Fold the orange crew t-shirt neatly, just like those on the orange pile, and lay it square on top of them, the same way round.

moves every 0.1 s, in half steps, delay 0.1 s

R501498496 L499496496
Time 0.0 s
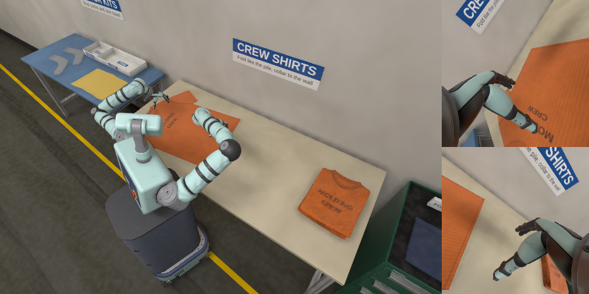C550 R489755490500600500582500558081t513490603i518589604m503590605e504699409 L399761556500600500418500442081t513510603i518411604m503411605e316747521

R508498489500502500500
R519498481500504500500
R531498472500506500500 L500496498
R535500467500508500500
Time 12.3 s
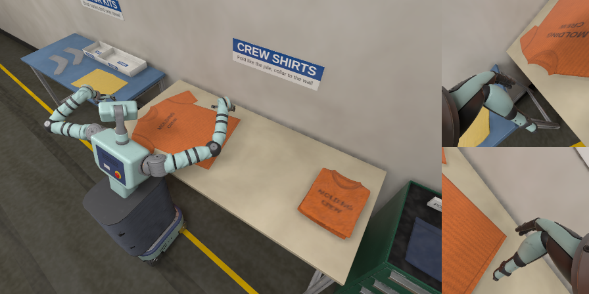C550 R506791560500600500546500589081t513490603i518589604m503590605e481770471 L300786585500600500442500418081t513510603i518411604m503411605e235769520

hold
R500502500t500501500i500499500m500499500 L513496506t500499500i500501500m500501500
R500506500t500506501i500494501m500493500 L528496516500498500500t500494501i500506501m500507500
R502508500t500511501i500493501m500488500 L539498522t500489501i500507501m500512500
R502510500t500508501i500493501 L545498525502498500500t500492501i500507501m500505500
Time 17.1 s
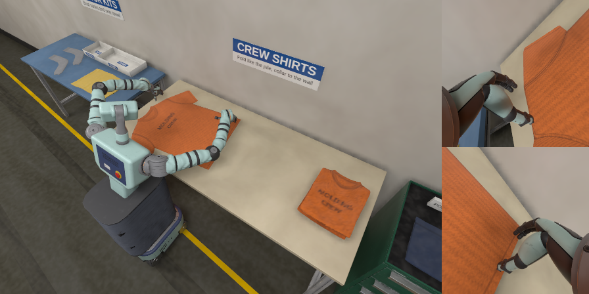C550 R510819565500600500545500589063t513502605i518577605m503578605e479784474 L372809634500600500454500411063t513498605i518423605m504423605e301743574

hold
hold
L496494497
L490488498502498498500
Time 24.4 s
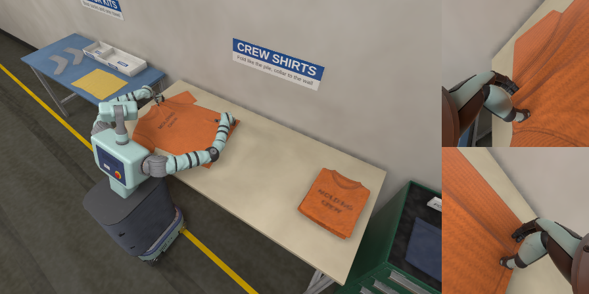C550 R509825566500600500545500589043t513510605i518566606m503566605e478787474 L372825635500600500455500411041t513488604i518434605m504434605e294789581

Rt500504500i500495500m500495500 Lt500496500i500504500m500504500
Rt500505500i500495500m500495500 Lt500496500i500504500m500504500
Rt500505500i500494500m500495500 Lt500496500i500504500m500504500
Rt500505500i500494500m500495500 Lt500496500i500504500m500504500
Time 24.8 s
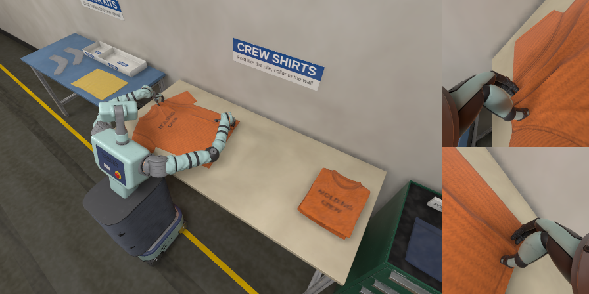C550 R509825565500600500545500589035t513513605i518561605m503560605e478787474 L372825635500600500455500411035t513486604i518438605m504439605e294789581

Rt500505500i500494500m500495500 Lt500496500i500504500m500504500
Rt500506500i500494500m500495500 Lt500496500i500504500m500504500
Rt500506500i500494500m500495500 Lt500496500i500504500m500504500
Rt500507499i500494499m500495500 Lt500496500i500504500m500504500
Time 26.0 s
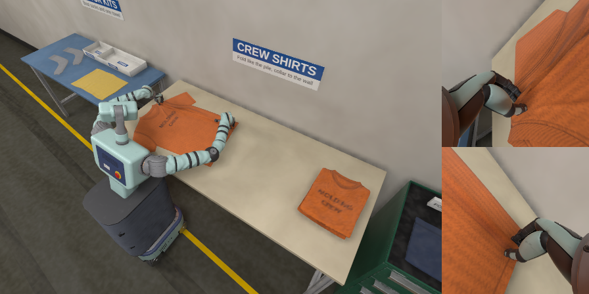C550 R509825565500600500545500589004t513526605i518543606m503543606e478787474 L372825635500600500455500411013t513477605i518451605m504453605e294789581

Rt501516494i499490496m500495497 Lt500493500i500505500m500505500
Rt502528488i497483492m501491495 Lt500497499i500506499m500506499
Rt504535483i496478488m501489494 Li500507499m500506499
hold
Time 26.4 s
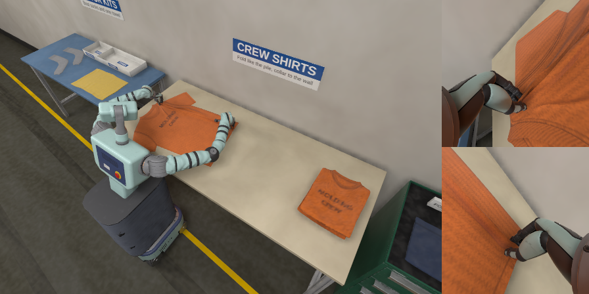C550 R509825565500600500545500589000t513528605i519541605m503540605e478787474 L372825635500600500455500411007t512475606i518454606m504457606e294789581

Li500506498
Rm500489494 Lt501487497i499506498m500504498
Lt503475492i498512495m501507496
L498502500t504466485i497518490m501511493
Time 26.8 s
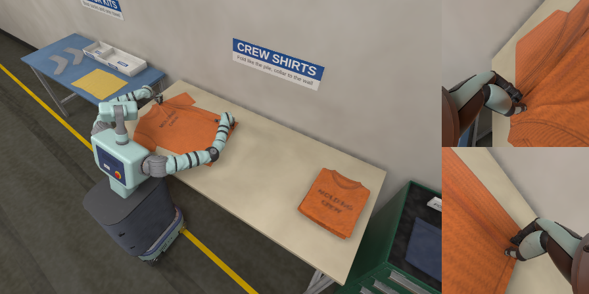C550 R509825565500600500545500589000t513528605i518540605m504540605e478787474 L372825635500600500455500411004t512476605i518459605m503460606e294789581

R500498498m500489494 L498498500t505465484i497520489m501512493
R500490498 L498490500
R500480498 L498480500
R500468498 L498470498502500498500t505466484m502513492
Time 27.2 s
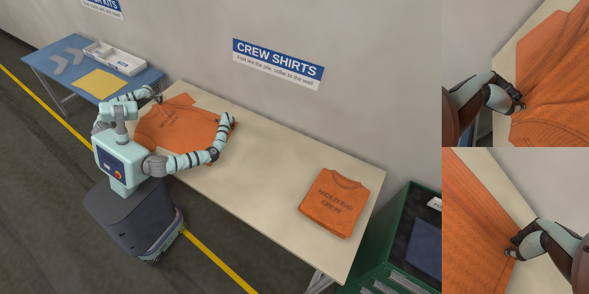C550 R509825566500600500545500589000t513528605i518540605m504540605e478787474 L372825635500600500455500411001t512473605i518460605m503459606e294788581

R499462496502500498500 L499462496
R497458493 L499458496502500498500i497520489
R499454494504500499500 L498454498504500499500
R501450496507500497500 L498450498506500499500
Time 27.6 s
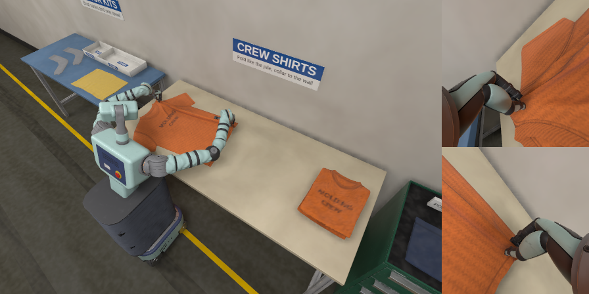C550 R509818565501600501545499589000t513528605i518540605m504539605e479784473 L372818635501600501455501411001t512473605i518459605m502459606e293785582

R499450496507500497500 L497448495507500497500t505466483
R497448493507500497500 L497446495507500495500
R497448493509500497500 L497448495507500495500
R497448495509500495500 L497450495509500495500
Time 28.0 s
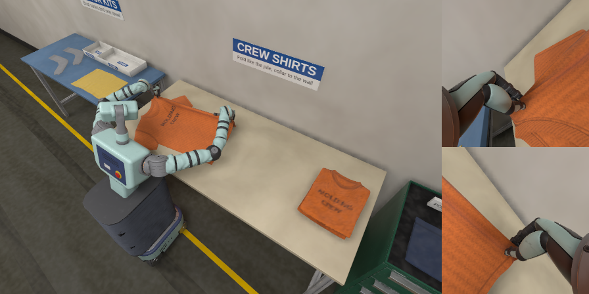C550 R509807565503600506545493589000t513528605i518540605m504539605e481780471 L372807635503600506455507411001t512473605i518460605m502459606e292781582

R497452493509500495500 L497452495511500496500
R497458493509500495500 L497456495511500496500
R497462493509500495500 L495462495509500497500
R497466495509500497500 L497466495507500497500
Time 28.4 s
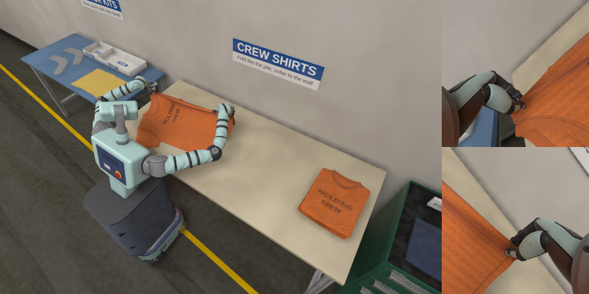C550 R509797564507599513544486588000t513528605i518540605m504539605e482777468 L371796634507599514455515412001t512473605i518460605m502459606e290777582

R499474496507500497500 L497474495507500497500
R499482496505500497500 L497482495505500497500
R499490496 L499488496502500498500
R499496496502500500500
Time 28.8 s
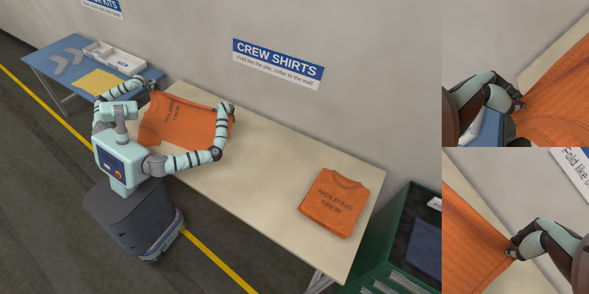C550 R509791564510598518544480588000t513528605i518540605m504540605e483776466 L371791634509598518456520413001t512473605i518460605m502459606e288775582

hold
hold
R498496498
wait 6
R498490498 L498490498
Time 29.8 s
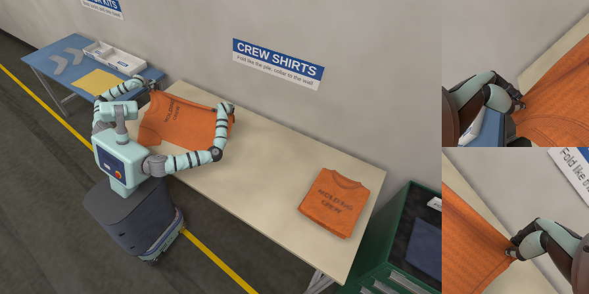C550 R509791564509598518544479587000t513528605i518540605m504540605e483776466 L371791634509598518456520413001t512473605i518459605m502459606e288775582

R499474496i496479488e491484507 L496476497502500498500e505484497
R497460495502500498500e485470506 L497460495e503468492
R495448493e481458507 L497448493e507460491
R497446493e478456511 L497446493e511460492
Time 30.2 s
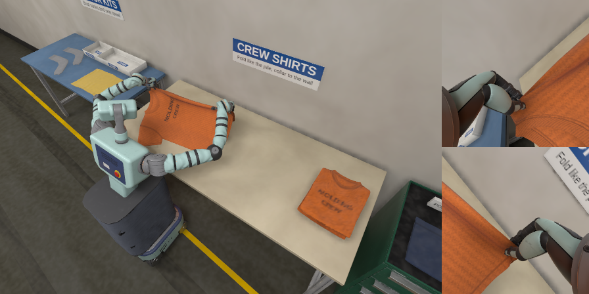C550 R508786564510598519544479587000t513528605i518540605m504540605e482772466 L371786634510598519456522413001t512473605i518459605m502459606e288770581

R500446498e478454515 L498446498e511458492
R500458498e480458511 L500460500e509462491
R500462498e480460509 L500464500e509466491
R498460498e480460509 L500460498e509466491
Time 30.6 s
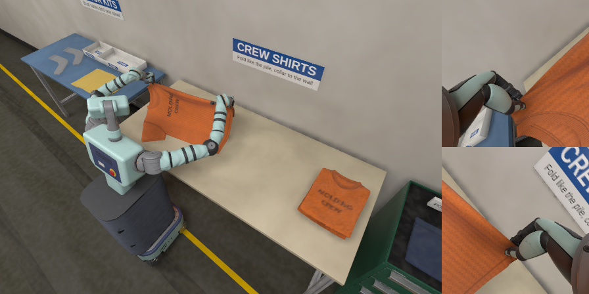C550 R508774563510598519544478587000t513528605i518540605m504540605e478761467 L370775633510598519456522413001t512473605i518459605m502459606e289761578

R498458498e480458511 L501456496e509464491
R498462498e480460511 L498460498e509466491
R500464498e480460511 L498462498e509466491
R500464498e480460511 L498464498e509466491
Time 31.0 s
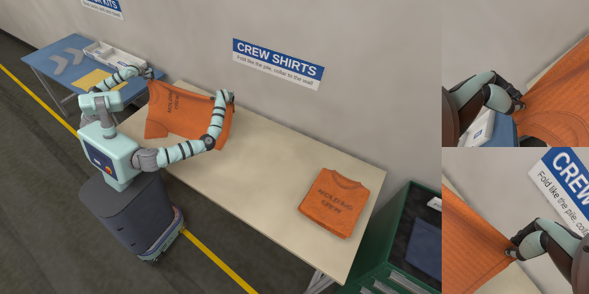C550 R508766564510598519544478587000t513528605i518540605m504540605e474752468 L370766633510598519456522413001t512473605i518459605m502459606e290752576

R498462498e478458513 L500462498e511466492
R498460498e478456513 L500460498e513464492
R498460498500500500500e478456515 L500460498e511464492
R501466496e478460515 L500464500500500500500e513468492
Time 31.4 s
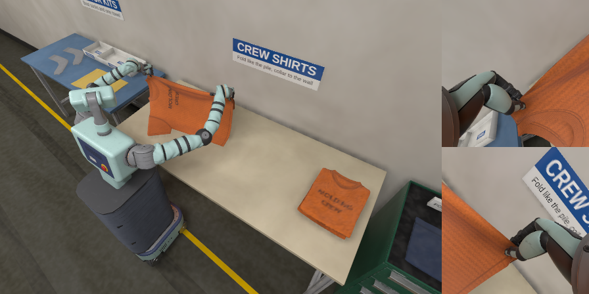C550 R508758564510598519544478587000t513528605i518540605m504540605e470743469 L370758633510598519456521413001t512473605i518459605m502459606e291744574

R500474498e476462514 L500472500e511472492
R498488498498500500500e482478513
R498498498e490496513 L498496498500500500500
hold
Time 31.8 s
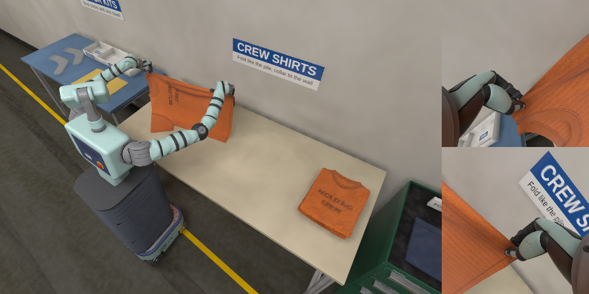C550 R508753564509598518544479588000t513528605i518540605m504540605e465735471 L371753634510598519456521413001t512473605i518459605m502459606e293737572

hold
L500492498500500500500
hold
hold
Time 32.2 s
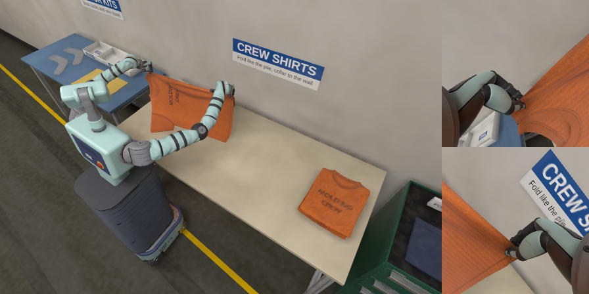C550 R509754564510598518544480588000t513528605i518540605m504540605e465736471 L371754634509598518456521413001t512473605i518459605m502459606e293738572

hold
hold
hold
hold
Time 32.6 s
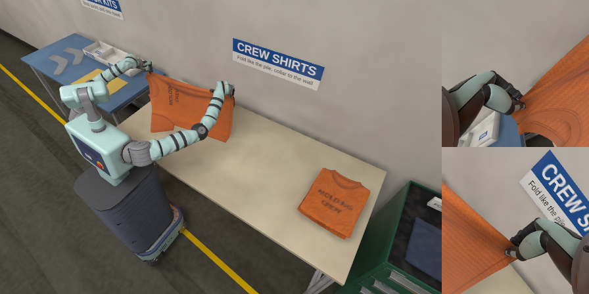C550 R508754564510598518544480588000t513528605i518540605m504540605e465736471 L371753634509598518456521413001t512473605i518459605m502459606e293738572

R499494496
hold
hold
hold
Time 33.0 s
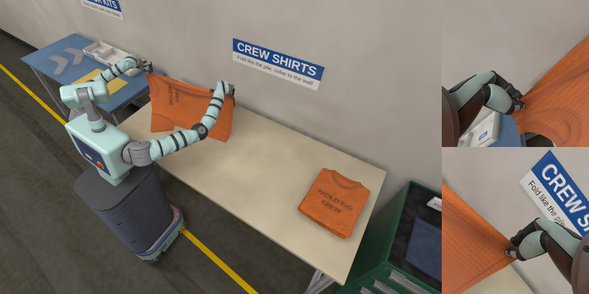C550 R509753564510598518544480588000t513528605i518540605m504540605e465736471 L371753634509598518456521413001t512473605i518459605m502459606e293738572

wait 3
L499496496
hold
R499492496 L500492498
R501488496502502498500 L502488500502500498500
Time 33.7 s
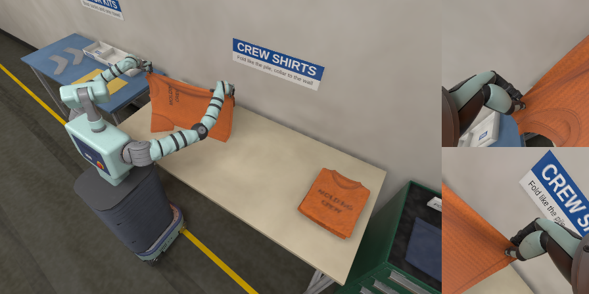C550 R509753564510598518544480588000t513528605i518540605m504540605e465736471 L371753634509598518456521413001t512473605i518459605m502459606e293738572

R503484496504502499500 L504484503504502499500
R503480496507500497500 L505478505507502497500
R503472496509502495500 L507472505507502495500
R503468496509502495500 L509468507509502495500
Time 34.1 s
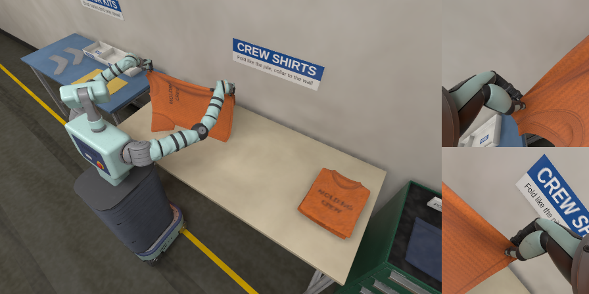C550 R509750564512597522544475586000t513528605i518540605m504540606e466736471 L372750635512597521455524414001t512473605i518459605m502459606e294737572

R504464499509502495500 L513464510511502494500
R504460499511502494500 L514460512511502494500
R506456499513504492500 L516454515513502494500t505466484
R509452497513504492500 L518452515513504492500
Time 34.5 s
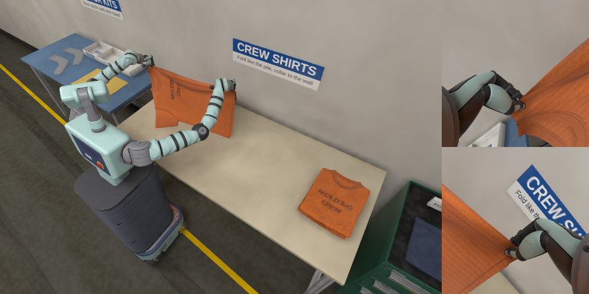C550 R511742565516594529545467583000t513528605i518541605m504540606e467735469 L375742639516595528455533417001t512472605i518459605m502459606e296736573

R509448497513504492500 L518448517516504490500
R507446497516504490500 L517446519516504490500
R506444499518504491500 L520444517516504490500
R508446499516504490500 L522444517516504490500i497521488
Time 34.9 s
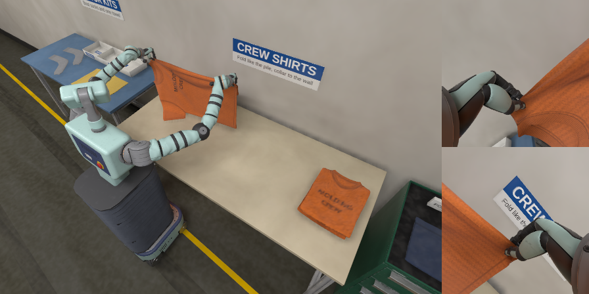C550 R513733565523590537545457578000t513528605i518541605m504540606e468733468 L380733643523590537455543422001t512472605i518459605m502459607e300733574

R510446498516504490500 L521444519518504491500
R510444498518504491500 L521444519518504491500
R508444499516504490500 L519444519516504490500
R506446499516504490500 L520444517516504488500
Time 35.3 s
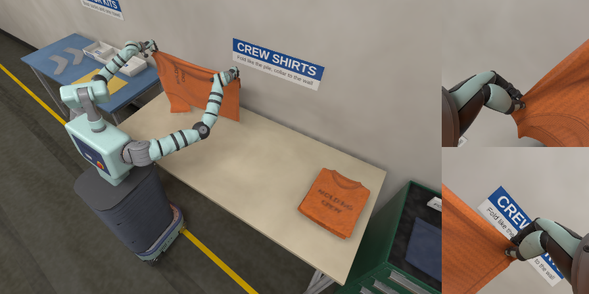C550 R516719566531582548543443570000t513528605i518541605m504540606e468730467 L386719649531583547456556430000t512472605i518458605m502459607e306730574

R506448499516504490500 L518446517518504489500
R506448499515504492500 L516450517515502492500
R506452499513504492500 L516454515513502492500
R506458499513504492500 L516456513513504492500
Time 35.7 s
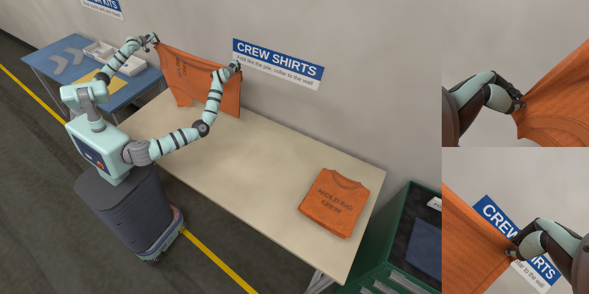C550 R518708567538574556541433561000t513528605i518541605m504540606e468727468 L390708654538575555459567438000t512471605i518458605m502459607e312726574

R504462499511504494500 L514460512513504494500
R505464497509502493500 L511464510511502494500
R505470497509502493500 L509470507509502493500
R503474496509502495500 L507474505507500495500
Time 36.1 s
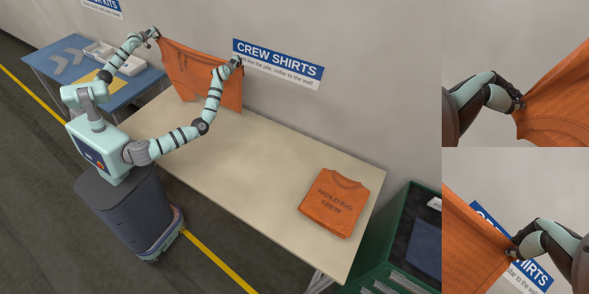C550 R520700568543567560539426555000t513528605i518541605m504540606e467725469 L394700657543568560461573445000t512471605i518458605m502459607e317721573

R500478498 L504480503507500497500
R498484498504502499500t504534483 L502486500
R499490496 L500490500502500498500
L498494498
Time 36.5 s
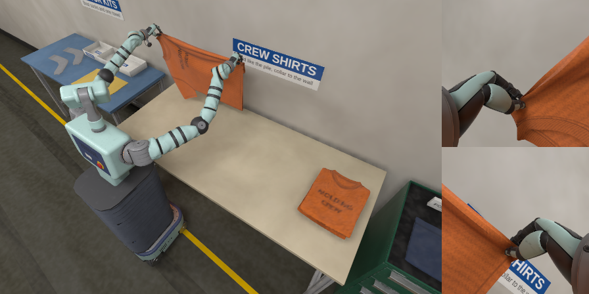C550 R521697568545564562538423551000t513528605i518541605m504540606e467724470 L395697659544565562462576447000t512471605i518458605m502459607e320719572

hold
hold
hold
hold
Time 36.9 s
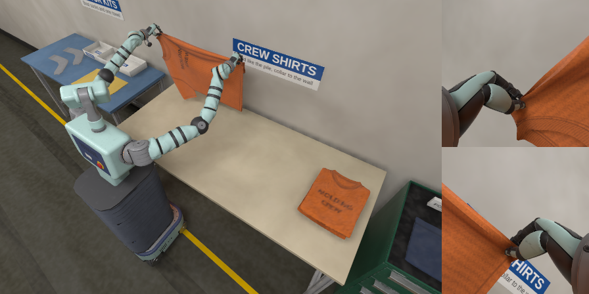C550 R521697568545564562538423551000t513528605i518541605m504540606e467724470 L396697659544565562462576448000t512471605i518458605m502459607e321719572

hold
R495496495 L495496493
hold
hold
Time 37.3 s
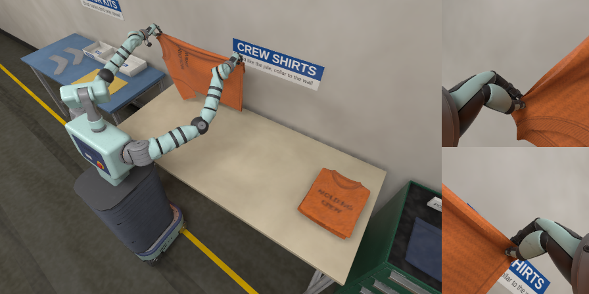C550 R521697568545564562538423551000t513528605i518541605m504540606e467724470 L395697659544565562462576447000t512471605i518458605m502459607e320719572

hold
hold
hold
hold
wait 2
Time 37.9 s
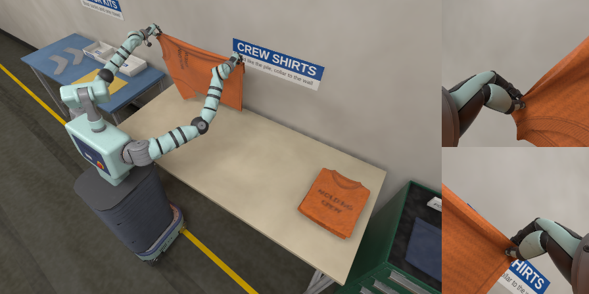C550 R521696568545564562538423551000t513528605i518541605m504540606e467724470 L395697659544565562462576448000t512471605i518458605m502459607e320719572

hold
hold
R494502489498500500500 L494504489
R489510482496500501500 L489510482498500502500
R485514479495500503500 L485512479495500503500
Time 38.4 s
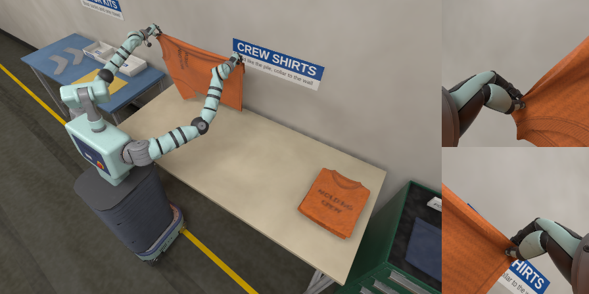C550 R520697567545564562538423552000t513528605i518541605m504540606e467724469 L395697658544565562462576448000t512471605i518458606m502459607e319720573

R484518475495500503500 L482516475495500503500
R480520471493500505500 L480522471493502503500
R478524470493500505500e512516474 L478524470493502505500
R477528468493500505500 L477528468493500505500
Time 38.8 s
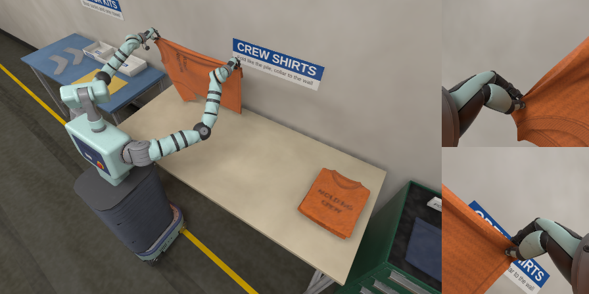C550 R517702562543568559540427555000t513528605i518541605m504540606e470729464 L391702653543568559460573445000t512471605i518458605m502459607e312725574

R475534464493498507500 L473532464491500505500
R474538462491498507500 L472536461491500507500
R472538461491500505500 L472538459491500507500
R472540457491500507500 L470542459491500507500e452518495
